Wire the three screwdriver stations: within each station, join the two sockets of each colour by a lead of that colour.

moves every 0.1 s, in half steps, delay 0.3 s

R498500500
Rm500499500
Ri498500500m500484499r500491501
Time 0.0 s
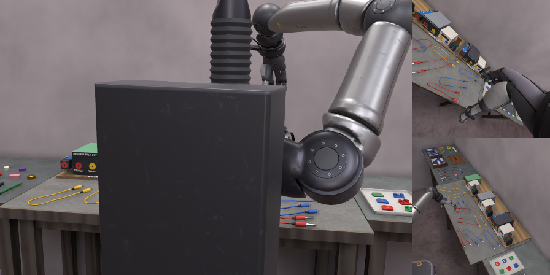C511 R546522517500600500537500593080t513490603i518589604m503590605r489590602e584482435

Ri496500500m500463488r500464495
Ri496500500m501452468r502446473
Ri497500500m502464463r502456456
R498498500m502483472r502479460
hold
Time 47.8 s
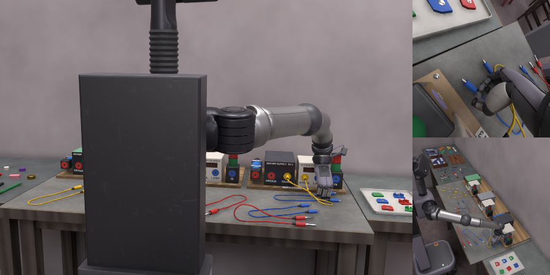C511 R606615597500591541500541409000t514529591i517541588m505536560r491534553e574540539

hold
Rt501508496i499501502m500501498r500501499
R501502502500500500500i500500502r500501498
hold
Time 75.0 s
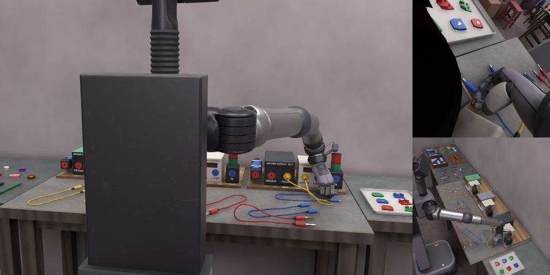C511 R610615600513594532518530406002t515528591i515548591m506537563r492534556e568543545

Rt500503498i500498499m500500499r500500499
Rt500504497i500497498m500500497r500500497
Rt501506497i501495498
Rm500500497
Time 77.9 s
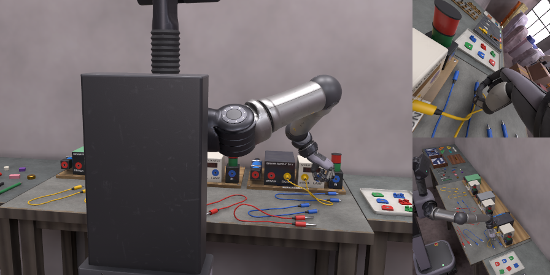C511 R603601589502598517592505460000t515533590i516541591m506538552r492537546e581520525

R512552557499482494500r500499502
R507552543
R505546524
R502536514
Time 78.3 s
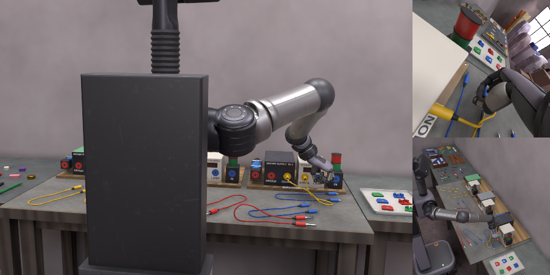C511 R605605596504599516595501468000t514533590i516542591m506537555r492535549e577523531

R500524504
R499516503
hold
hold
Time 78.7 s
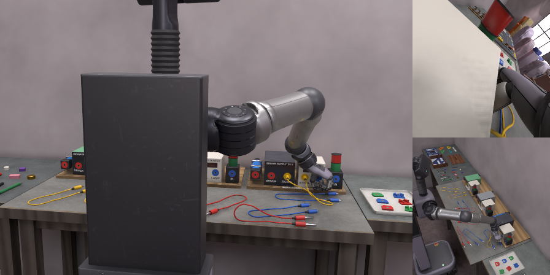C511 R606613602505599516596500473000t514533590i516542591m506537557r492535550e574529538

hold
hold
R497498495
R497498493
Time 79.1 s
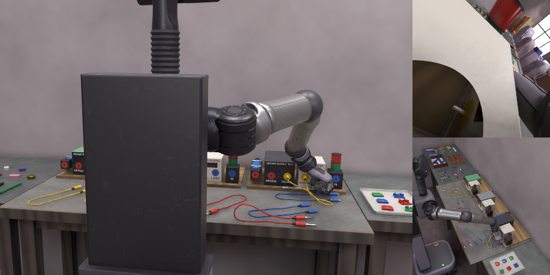C511 R606616603505598517596500473000t514533590i516542591m506537557r492535550e573531539

R496498487
R496498482
R495498476
R496496473
R496498469
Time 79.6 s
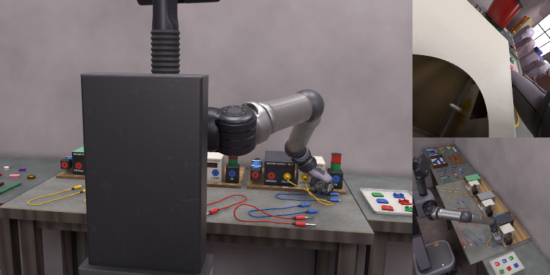C511 R606616601505598517596500473000t514533590i516542591m506537557r492535550e574530538

R493498468
R493498468
R492498470
R495498476
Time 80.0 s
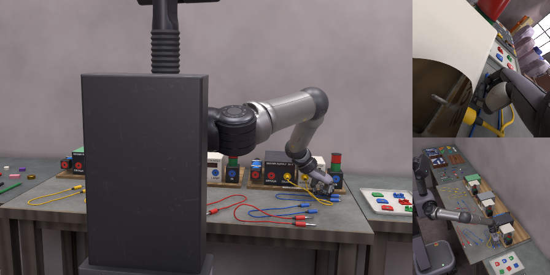C511 R606616597505598517596500473000t514533590i516542591m506537557r492535550e576529535

R495498480
hold
R497498490
R498490496
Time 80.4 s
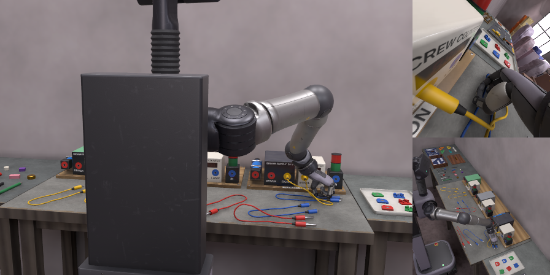C511 R605616593505598517596500473000t514533590i516542591m506537557r492535550e578527532

R498482496500502500500
R498470496496506502500
R497462495490512503500
R497458493487518504500
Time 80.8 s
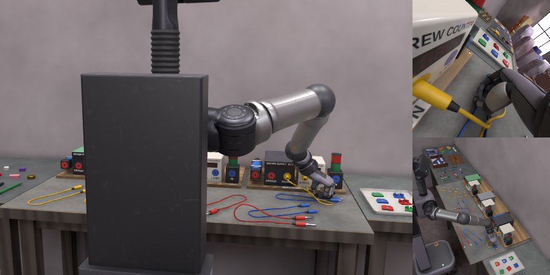C511 R605615591505598517596500473000t514533590i516542591m506537557r492535550e579526530

R496460491487520504500
R497470488488518503500
R497480490491512504500
hold
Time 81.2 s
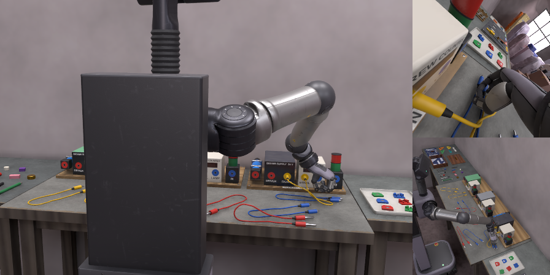C511 R605609590504599512594500466000t514533590i516542591m506537557r492535550e579524530

Rt500502499
hold
hold
R497486499t500501500i500499500m500500501r500500501
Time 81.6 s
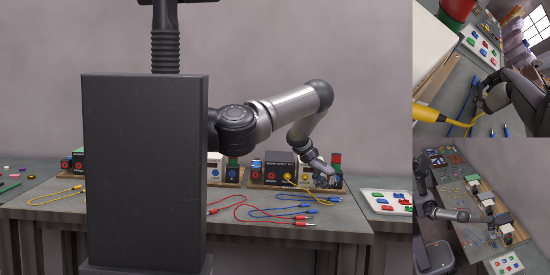C511 R604606589502600507591501460000t514533590i516542591m506537557r492535550e578523531

R499474498t500497500i499504501m500500502r500500503
R500452496t500493500i499510501m500499503r500499504
R503436488497500499500t501492500i499511500m499499503r500499504
R511422472494500501500t500494500i499508500m499499503
R520422459490500503500m500501503
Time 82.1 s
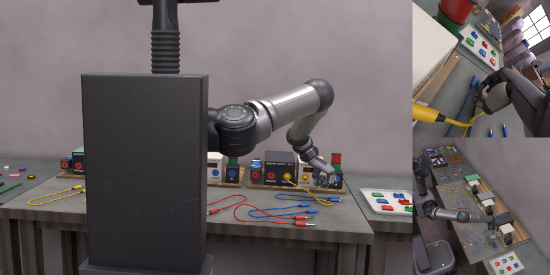C511 R604605589502600507591501460000t514533590i516543591m506536557r492534551e578522530

R523440451489500505500t500499500i500501500m500501502
R523462451
R515482466495500503500
hold
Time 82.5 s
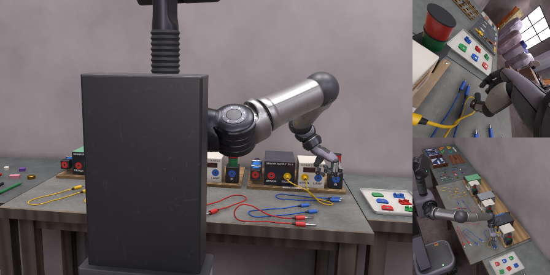C511 R606594585502600504592500460007t514525590i515554592m505536561r492533555e580517525

R499498494
hold
hold
hold
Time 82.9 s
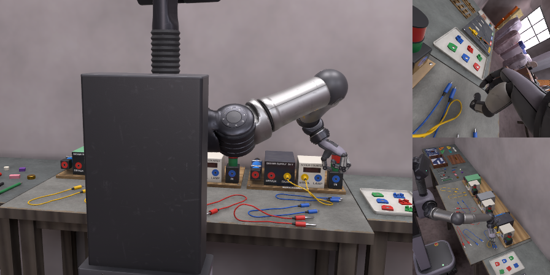C511 R609589579500600500591500460007t515525590i515554592m505536562r492533555e582516518

B500496500
B500485500
B499469499
B498455499
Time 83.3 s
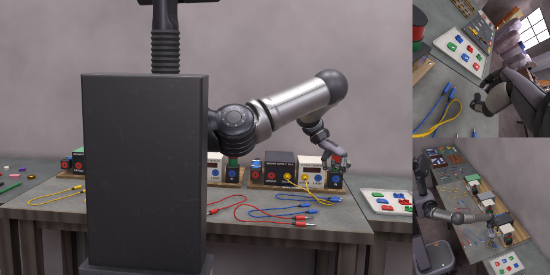C511 R609589579500600500591500460007t515525590i515554592m505536562r492533555e582516518

B498445499
B499442499
B499446499
B499455499
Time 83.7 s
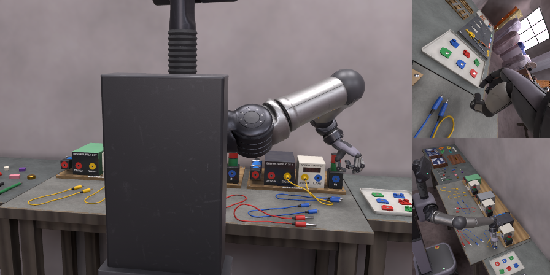C511 R623589576500600500591500459007t515525590i515554592m505536562r492533555e593516516

B499468499
B499485500
hold
hold
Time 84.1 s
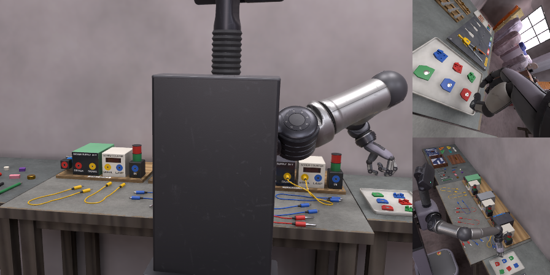C511 R645590572500600500591500459007t515525590i515554592m505536562r492533555e616516512

hold
hold
hold
hold
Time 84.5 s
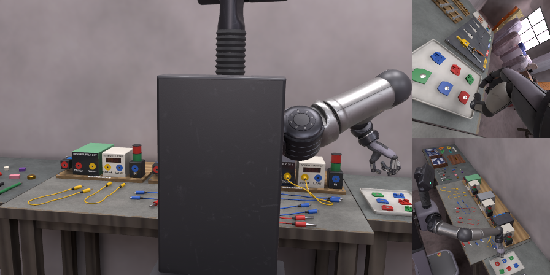C511 R645589572500600500591500459007t515525590i515554592m505536562r492533555e619516512

hold
hold
hold
R479500502500506500500
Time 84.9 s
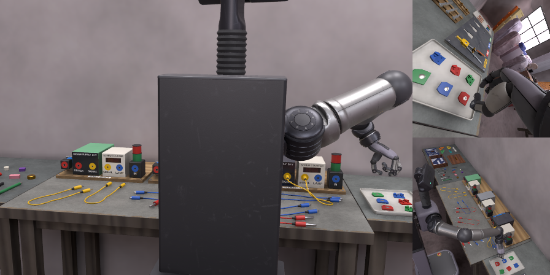C511 R646589572500600500591500459007t515525590i515554592m505536562r492533555e619516512

R454500507501514502500
R421502512503536505500
R399502516506560508500
R382506518510584511500
R375508517512600512500
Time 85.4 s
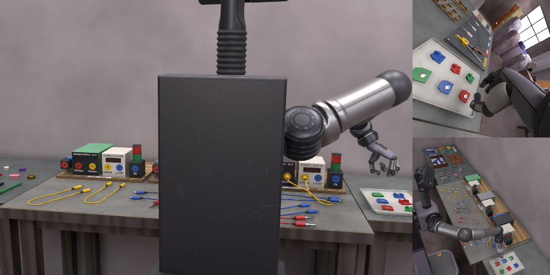C511 R644590572500600500590500457007t515525590i515554592m505536562r492533555e619516513

R374520515515608513500
R378534515516610510500
R397552512515600508500
R418566509513584505500
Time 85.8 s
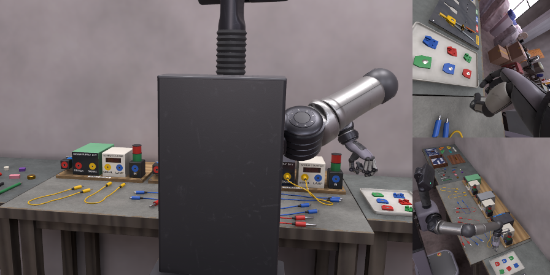C511 R626591575496600506565508425007t515525590i515554592m505536562r492533555e614516521

R446566504510562502500
R470558501507542501500
R485542501
R493528499503510501500
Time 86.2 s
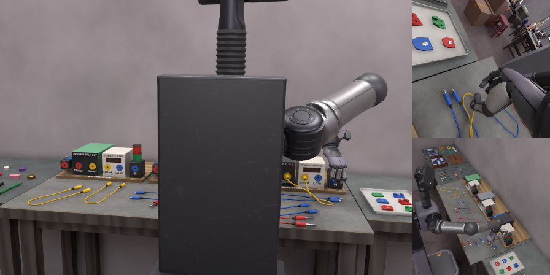C511 R608598578498598517513517402007t515525590i515554592m505536562r492533555e611519528

R497516499
hold
hold
hold
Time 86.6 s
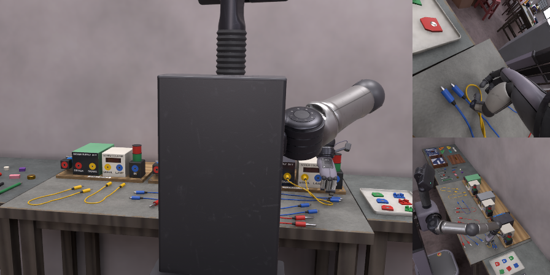C511 R605606579501598520495520402007t515525590i515554592m505536562r492533555e610523530

hold
R503510512487502500500
R507524523473502500500
R506536530467504501500
R503538530470502501500
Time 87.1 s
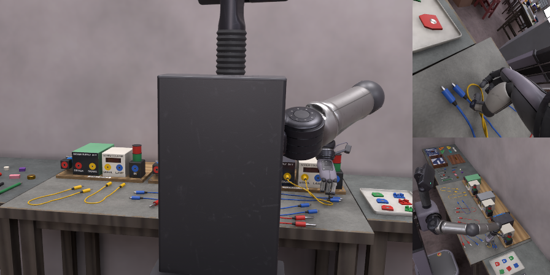C511 R605608579501598520495521402007t515525590i515554592m505536562r492533555e611524530

R500530518479502503500
R499520507
R498510501
hold
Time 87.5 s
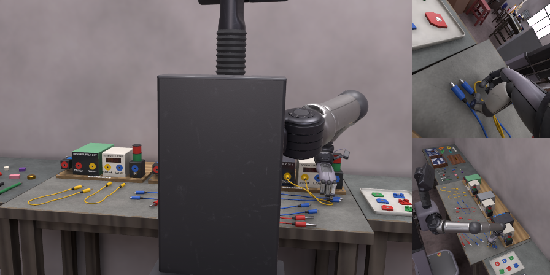C511 R606612582501600505493505400007t515525590i515554592m505536562r492533555e603532540

hold
Rt500501501i499500501
hold
hold
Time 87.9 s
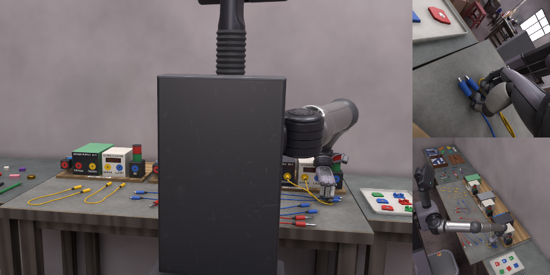C511 R606615583500600500493500400007t515525590i515554591m505536562r492533555e599537543

hold
R500502500t500502500i500497501
Rt500504500i500495501
hold
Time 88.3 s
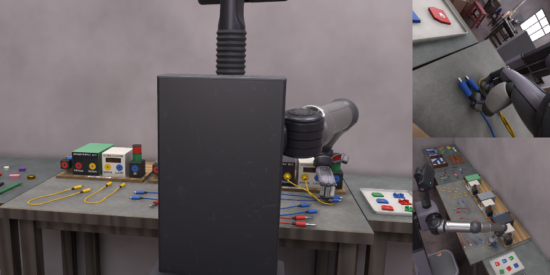C511 R606615583500600500493500400006t514526591i515554591m505536562r492533555e599537543

R500504500i500501500
Rt500503500
Ri500502500
Rt500503500
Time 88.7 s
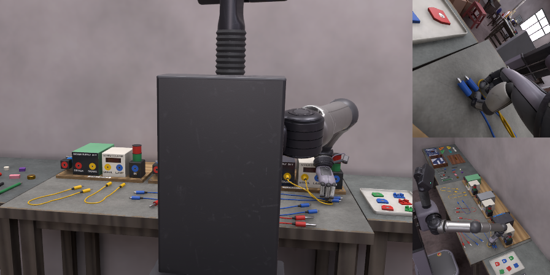C511 R606615583500600500493500400002t514529591i515551592m505536562r492533555e599537543

Rt500501498i500497499
Rt501505496i501493498m500500498r500501498
Rt502509494i502489496m500500497r500500497
Rt502510495i502490496
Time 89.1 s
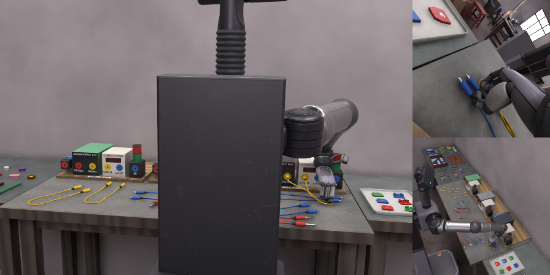C511 R606615583500600500493500400001t514531591i515552591m505536562r492533555e599537543

Rm500500497r500500498
Rt501509496i501492496r500500498
Ri501491496m500500497r500500498
Rt501509495r500500498
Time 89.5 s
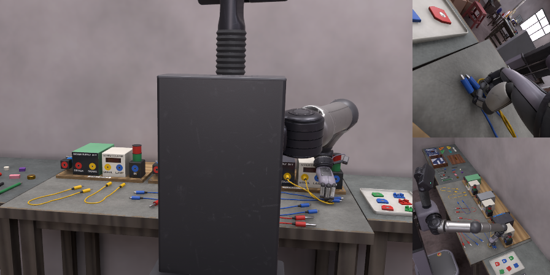C511 R606615583500600500493500400000t515533589i516548590m505536559r492534553e599537543

Rm500500497r500500498
Rt501509495i502490495r500500498
Rm500500498r500501498
hold
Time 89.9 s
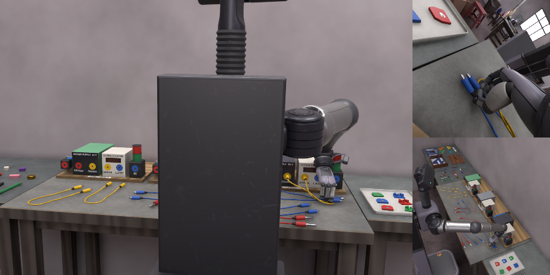C511 R606615583500600500493500400000t515534589i516547590m505536556r492534550e599537543

hold
Rt501510495m500501499r500501499
R498492496
R497480488
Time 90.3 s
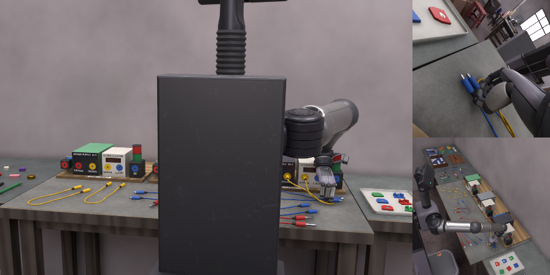C511 R606615583500600500493500400000t515534589i516547590m505536554r492535548e599537543

R494458478502488499500
R490434467502468499500
R483418457500436500500
R476418451499406498500
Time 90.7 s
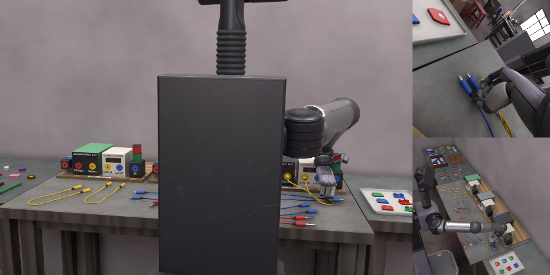C511 R606614582500600500493500400000t515534590i516547591m505537553r492536547e600536542

R473440471499384498500
R474472506500374500500
R481502543498370501500
R489518568498370501500
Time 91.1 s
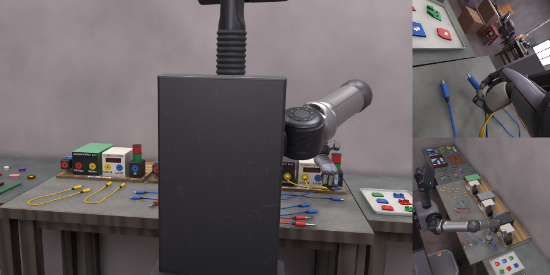C511 R604602576500600501530501405000t515534590i516547591m505537553r492536547e605523536

R497520577497380499500
R503518574499396498500
R505514564500422500500
R504512549500450500500
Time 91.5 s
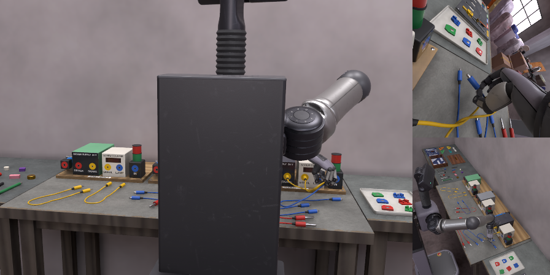C511 R601602582499600500586501449000t515534590i516547591m505537553r492536547e603517535

R503508534502474499500
R501504520502488499500
hold
hold
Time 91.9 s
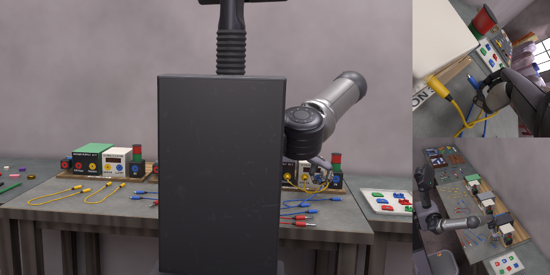C511 R602604593500600499600500490000t515534590i516547591m505537553r492536547e601518537

hold
hold
R498498505498502501500
R498496514
R498496519
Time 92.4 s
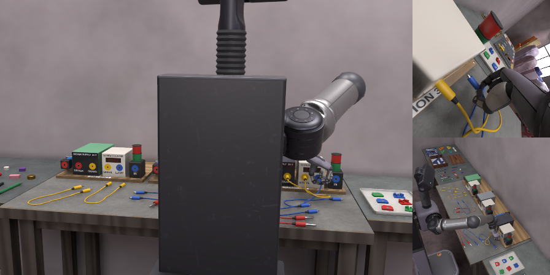C511 R602605595500600500600500494000t515534590i516547591m505537553r492536547e601518537

R500498522497500499500
R502498523
R503498525
R501498520
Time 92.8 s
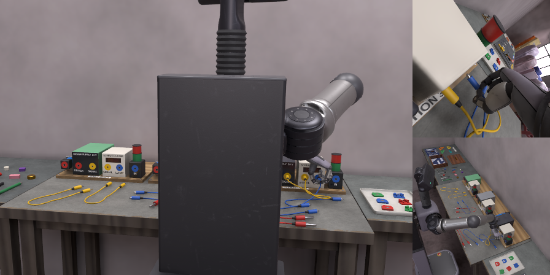C511 R602605597499600499600500493000t515534590i516547591m505537553r492536547e600519538

R500498513
R500498509
hold
hold
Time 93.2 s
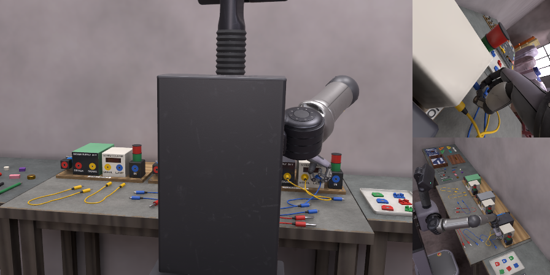C511 R603605600500600498600500493000t514534590i516547591m505537553r492536547e598521541

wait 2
R496496511t503513492i503487492r500501500
R493496517t503514491i503486491
R493496521t504514491
R494498523
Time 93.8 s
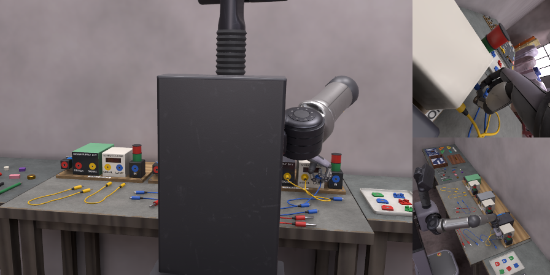C511 R603605600500600498600500493000t513534590i516547591m505537553r492536547e597521541

R496498520
hold
hold
hold
